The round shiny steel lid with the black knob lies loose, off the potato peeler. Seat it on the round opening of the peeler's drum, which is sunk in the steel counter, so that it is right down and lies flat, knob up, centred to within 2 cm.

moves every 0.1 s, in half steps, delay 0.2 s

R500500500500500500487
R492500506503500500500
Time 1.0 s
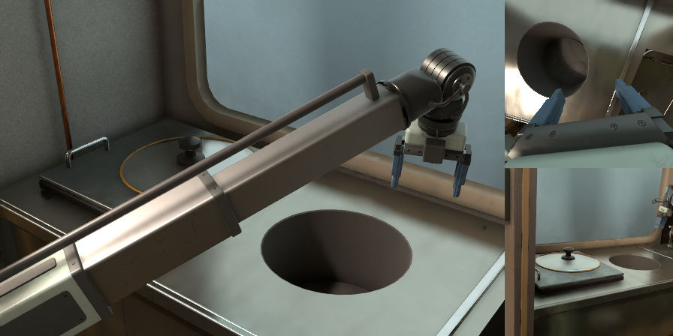C527 R575639508500598520597505476094e554591487

R481500516504500498500
R463500532508498496500
R444502547511498496500
R427502559511498496500
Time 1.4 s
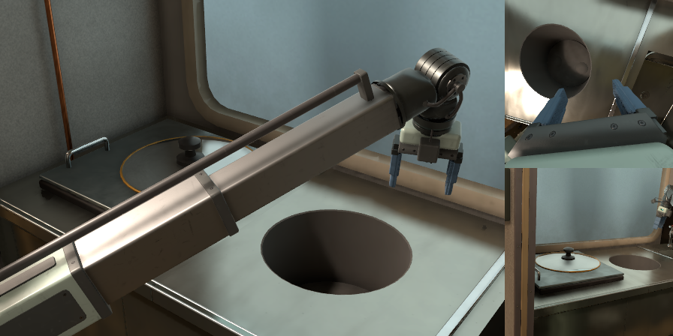C527 R573639510501598522597505477081e552591488

R419500565512498495500
R415498567512498495500
R412498570512498495500
R415500567511498496500
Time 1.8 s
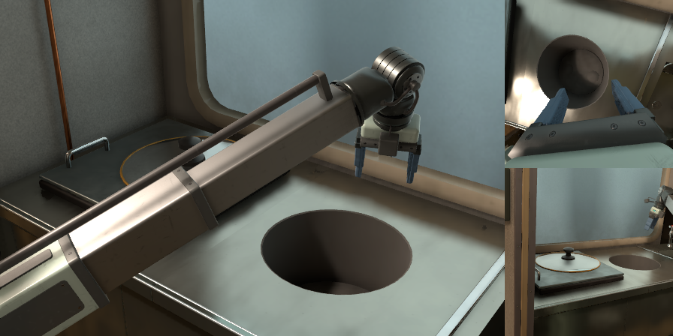C527 R557639523504595530598503479081e537593493

R409500567514498496500
R413500566514498496500
R413500566513498497500
R415500567511498496500
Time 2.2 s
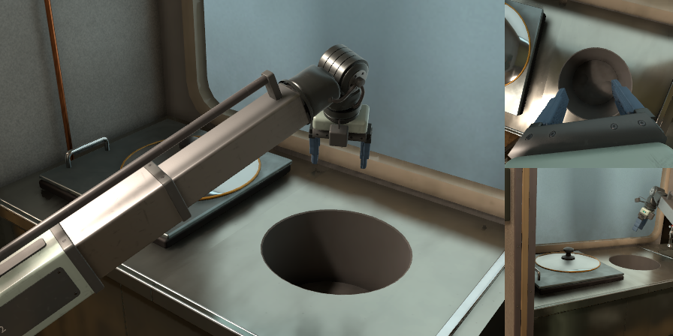C527 R538639537506592539598502480081e517595501

R412500567512498495500
R413502566511498496500
R411502566510500498500
R413502566507500498500
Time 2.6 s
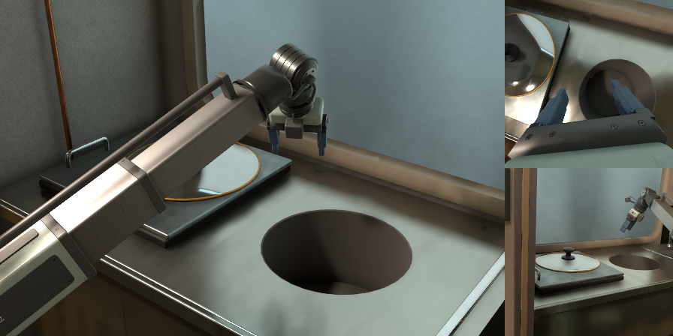C527 R520639551509588546598500481081e499597509

R413504566
R413506566
R412508567
R415508564
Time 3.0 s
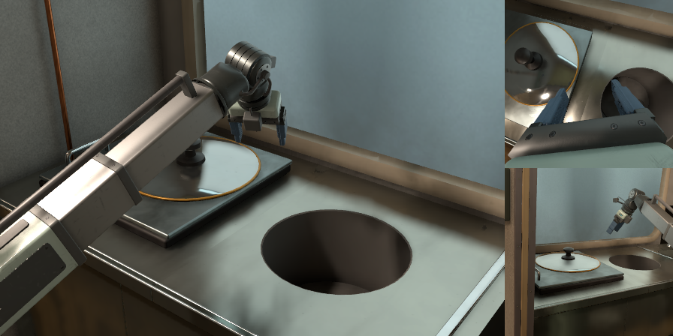C527 R501640565510586550598500481081e481599518

R416512565
R414514569
R418518570
R421522569
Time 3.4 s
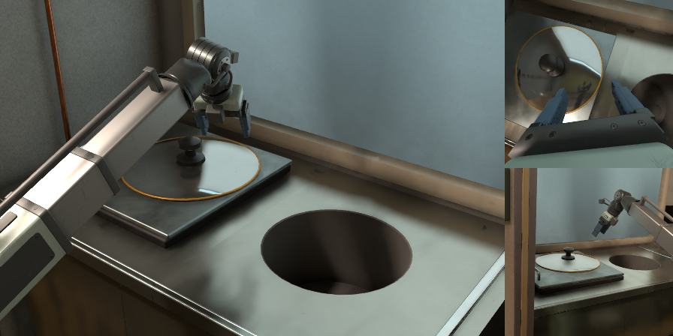C527 R483642579510586550598499481081e465601530

R428526570
R438530565
R453530552
R469528540
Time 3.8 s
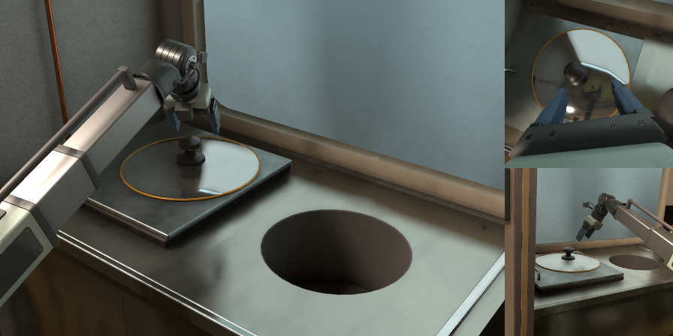C527 R466647594510586550598500481081e450605543

R481522529
R493512515
hold
R500502500
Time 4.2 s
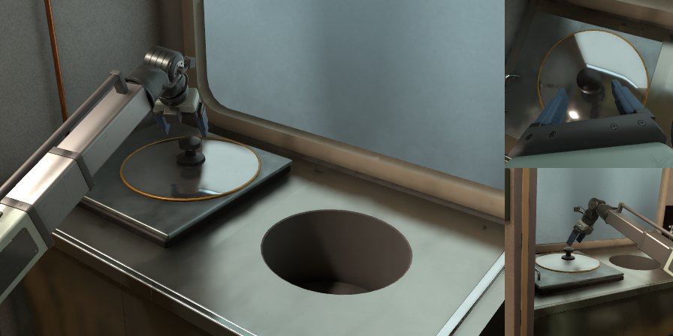C527 R460652601510586550598500481081e443610551

hold
hold
R500506503
R504514508
R504528517
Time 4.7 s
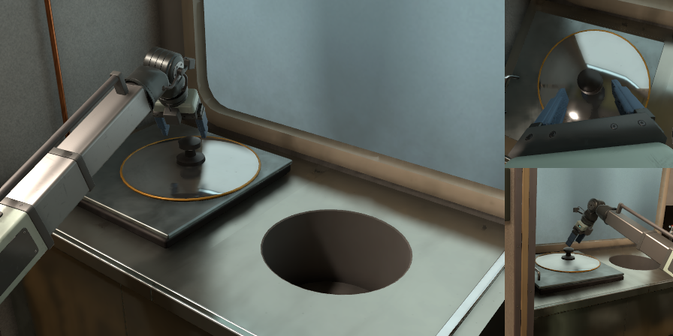C527 R460653602510586550598500482081e443611552

R506542524
R507546526
R506544524500500500460
R505534519500500500460
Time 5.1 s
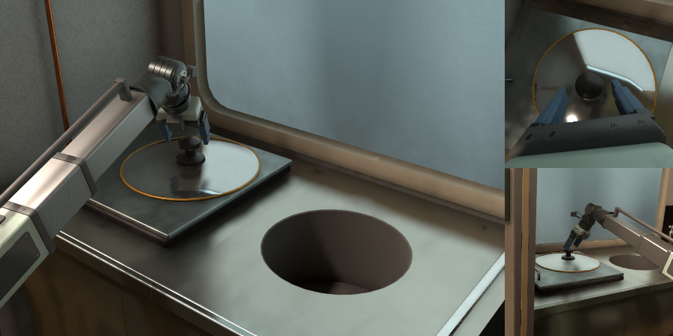C527 R461660606510586550598500481081e444616555

R504524514500500500460
R502512507
hold
R500500500500500500460
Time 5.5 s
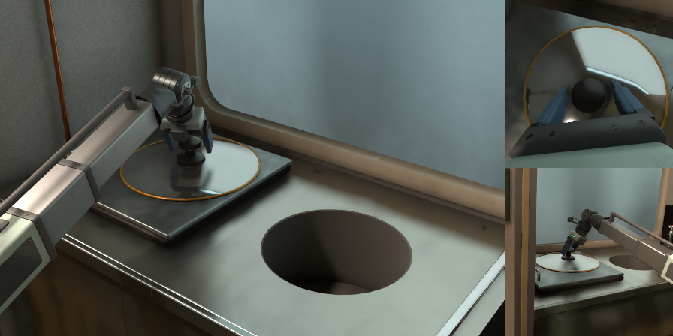C527 R462666609509586550598500482079e445622559

R500500500500500500460
R500500500500500500460
R500500500500500500490
R500500500500500500490
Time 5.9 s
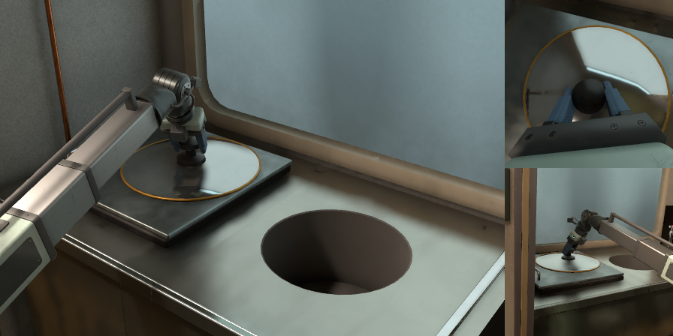C527 R462666609509586550598500482054e445623559

R500500500500500500490
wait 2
R500494500
R501484498
R503466497
R505452494
R506448492
R508460491
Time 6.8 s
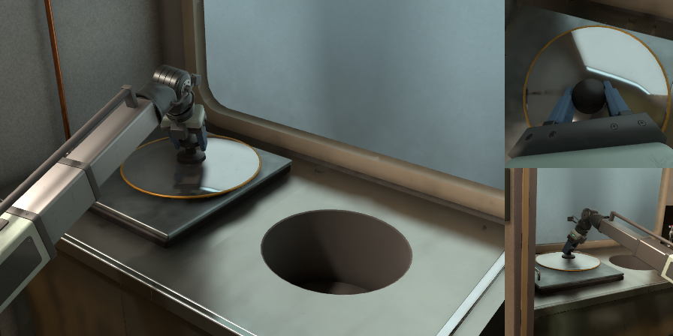C527 R462664609509586549598500482053e446620559

R506476492
hold
hold
R501496498
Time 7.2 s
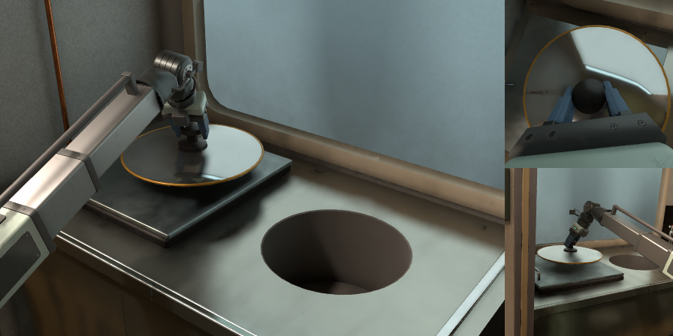C527 R464656608509586550598500482053e447614558

R512496489
R525496477500504500500
R543498458500506500500
R559498442501508498500
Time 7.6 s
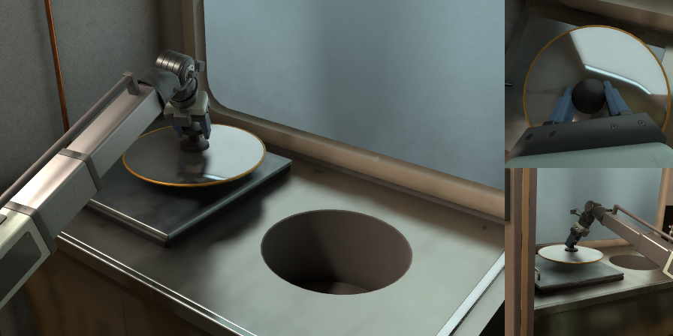C527 R466656606509586550598500481053e448614557

R575498430501512498500
R580498424500514500500
R581500425500516500500
R580500424500518500500
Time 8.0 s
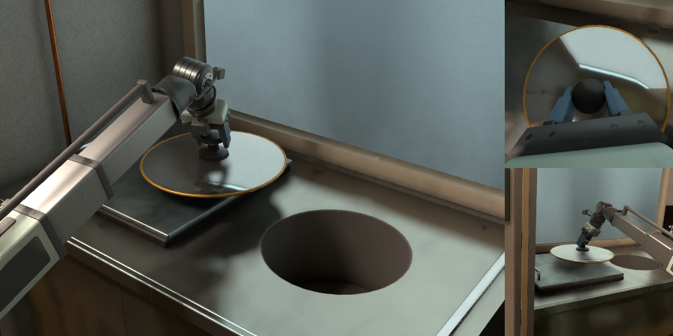C527 R479656594513586549597500474053e456614547

R581500422500518500500
R581498422500518500500
R584498422500518500500
R581498425500518500500
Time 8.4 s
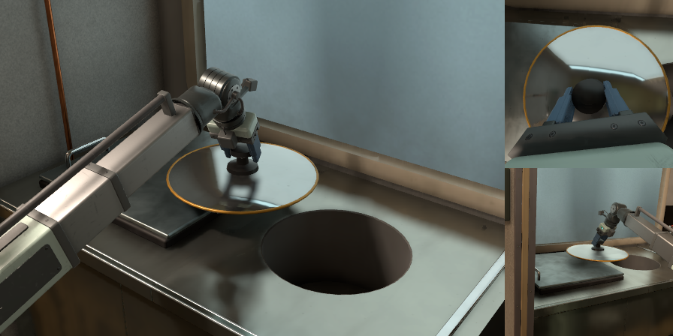C527 R496657578519586547593500462053e468615534

R581500425500518500500
R580500424501518498500
R583500420500518497500
R581500422498516499500
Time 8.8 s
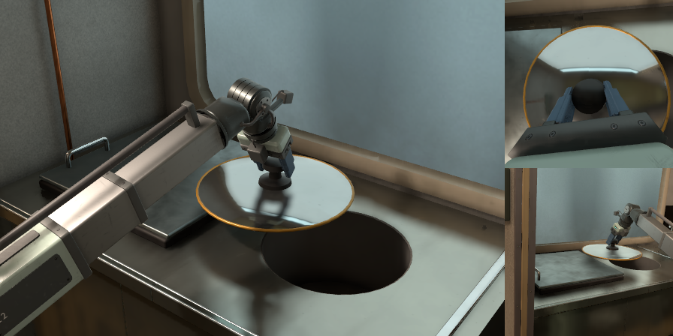C527 R514658562525586544587501450053e481615521

R580506424500514500500
R579516425500512500500
R568534434500510500500
R555552447
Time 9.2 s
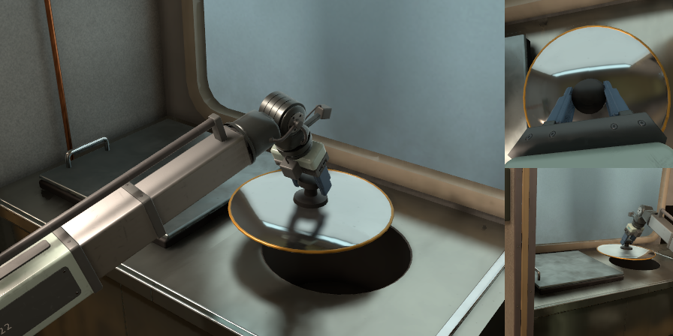C527 R532659545530586541581500441053e494617509

R534558466
R513552485
R502538494
R498524499500502500500
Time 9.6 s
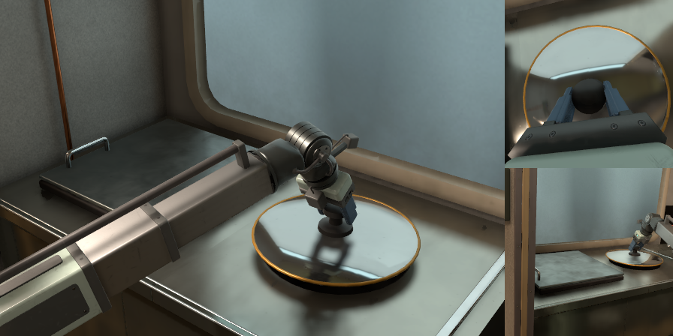C527 R542671536531586540579500438053e503626500

hold
hold
R500498500
hold
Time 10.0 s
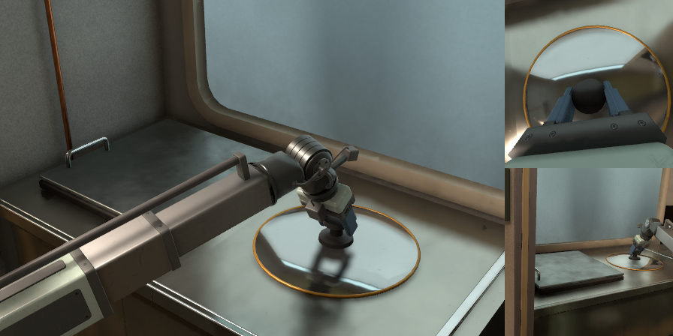C527 R542675536532586540578500438053e503631499

R500502500500500500511
hold
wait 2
R498498499500500500530
R497488495
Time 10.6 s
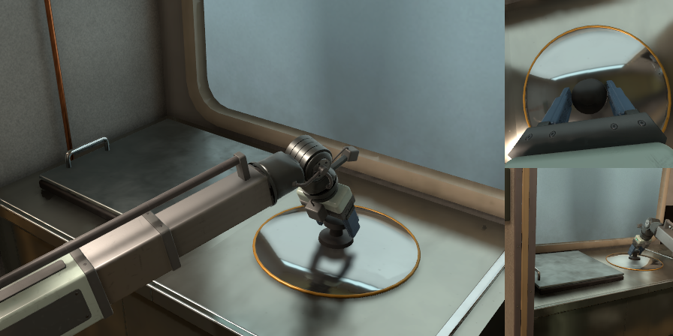C527 R542676536532586540578500438064e503631499

R492476491
R486458483
R481442476
R478426474
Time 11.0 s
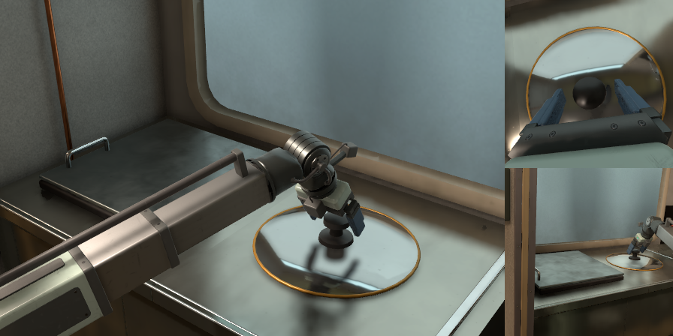C527 R541672534532586540578500438094e503629498

R478418474
R482420477
R486430483
R489452488
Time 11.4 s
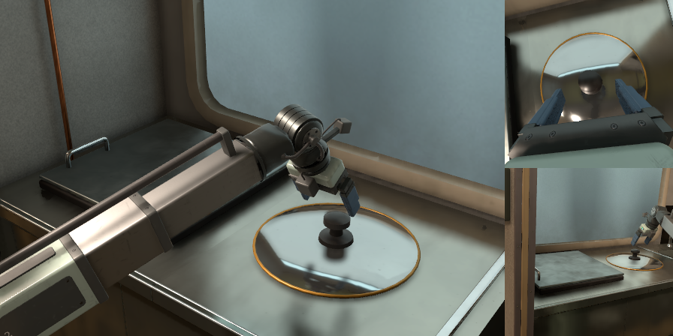C527 R536656528532586540578500438094e499616493

R494466492
R498484496
hold
hold
